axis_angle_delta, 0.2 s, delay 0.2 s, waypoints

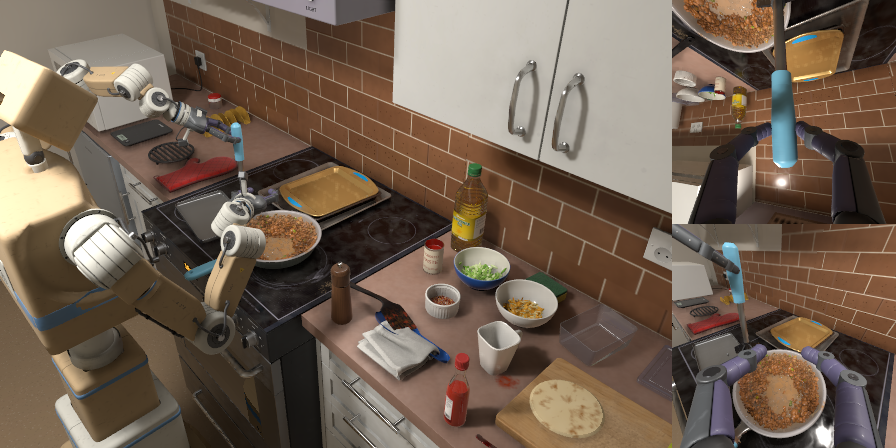R 490 -70 1180, 75 61 -25, 63 -77 0, 40, tips 0 -28 146, 0 28 146. L 555 130 1249, 77 -31 -56, 38 93 0, 22, tips 0 20 145, 0 -19 146. Base. Camera -212 -1190 1946, 54 63 -56, 75 -66 -3

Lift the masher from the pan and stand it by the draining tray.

right position: -0.1 -0.2 0.3; rotation: 0.45 0.79 0.42 0.5; gripper: 4.0; thumb: 0.0 -0.1 0.0; index: 0.0 0.0 0.0
left position: -0.5 4.8 0.6; rotation: 0.04 0.10 0.99 6.5; gripper: 0.7; thumb: 0.0 -2.9 -1.5; index: 0.0 4.4 -2.9
base: 0.0 0.0 0.0
